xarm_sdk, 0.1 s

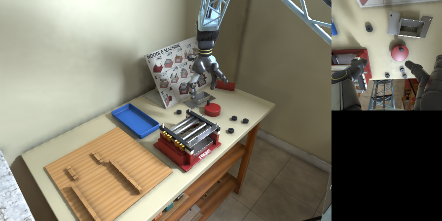R 688 -242 151, -4 1 -100, -27 -96 0, 104, tips 0 -65 176, 30 125 157, 0 62 178, -30 125 157. Base. Camera 275 586 697, 50 -64 -59, -80 -60 -3
arm.set_servo_cartesian([687.6, -242.3, 151.1, 179.8, 2.4, -15.9])
arm.set_gripper_position(581)
arm.move_thumb(0.0, -65.3, 175.9)
arm.move_index(30.3, 124.6, 156.9)
arm.move_middle(0.0, 62.1, 178.1)
arm.move_ring(-30.3, 124.6, 157.0)
base.move(0.0, 0.0, 0.0)

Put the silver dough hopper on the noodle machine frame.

arm.set_servo_cartesian([719.6, -296.9, 137.9, 179.8, 1.0, -17.4])
arm.set_gripper_position(582)
arm.move_thumb(0.0, -65.6, 176.0)
arm.move_index(30.3, 124.4, 157.2)
arm.move_middle(0.0, 62.4, 178.1)
arm.move_ring(-30.3, 124.5, 157.8)
base.move(0.1, 0.0, 0.0)
